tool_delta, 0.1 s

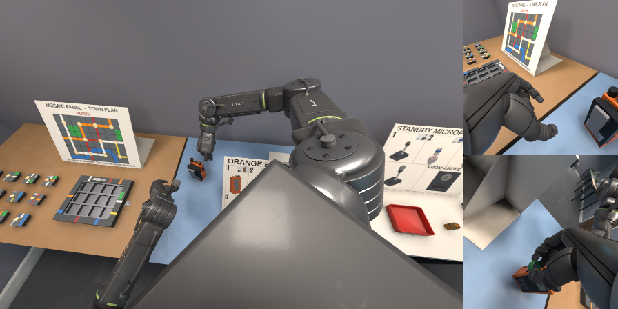R -90 580 370, -10 99 7, -13 6 -99, 12, tips 13 26 104, 21 51 105, 5 51 105, -9 36 47, -19 35 43. L -232 596 246, 25 84 49, 91 -2 -42, 26, tips 13 -13 104, 13 -66 105, 5 -36 62, -8 -34 55, -18 -33 50. Base. Head -45 57. Camera 738, 0 84 54, 100 0 0

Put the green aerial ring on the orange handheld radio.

R460523498490513518488t501509498i498496499m500496498r500500500l500500500 L500500500500500500499t500500500i500499500m500500499r500500500l501500499 B500500500 E501500
